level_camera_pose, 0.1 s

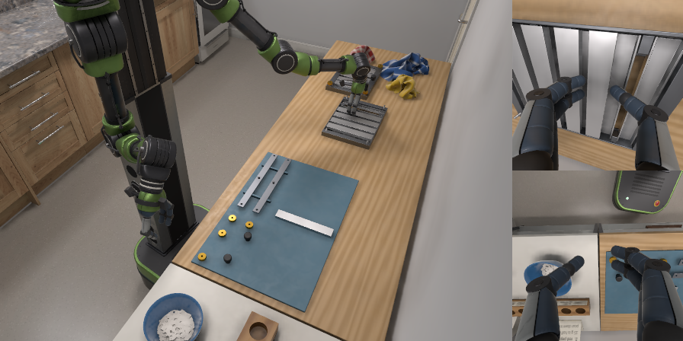R -276 868 672, 0 100 0, 38 0 93, 39, tips 0 -28 145, 12 27 147, -12 27 147. L 441 1011 1449, -7 97 -22, 45 23 86, 35, tips 0 27 145, 12 -26 146, -12 -26 147. Base. Camera 1904, 0 69 72, 100 0 0
R431717418500600500538500593039t500500500i500500500m500500500 L610753612493597478545523586035t500500500i500500500m500500500 B500500500

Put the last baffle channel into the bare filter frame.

Ri500499500 L610750612493597478545523586036t500501500i500499500
